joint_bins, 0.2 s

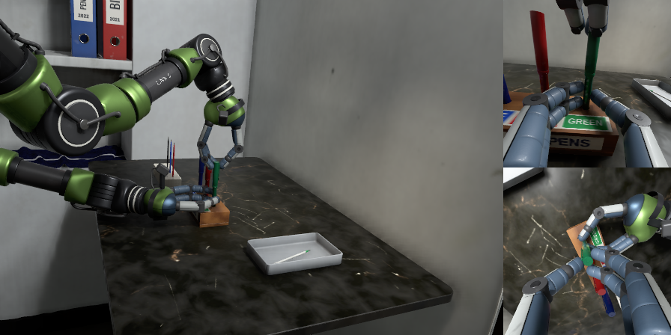R joints -41 36 77 -28 -90 -133, 573 148 902, -8 0 -100, -98 20 7, 5, tips 0 -12 146, 12 14 148, -12 6 145. L joints -6 -16 91 115 -32 -29, 564 143 816, 100 9 0, 9 -100 -1, 8, tips 0 12 146, 12 -12 146, -12 -12 146. Torso joints 570. Base. Camera 347 -709 1161, 33 90 -29, 95 -31 9

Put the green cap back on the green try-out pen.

128 128 128 128 128 128 29 128 124 128 128 131 128 128 132 129 128 128 128 128 128 128 30 128 132 128 128 126 128 128 125 128 128 128 128 128
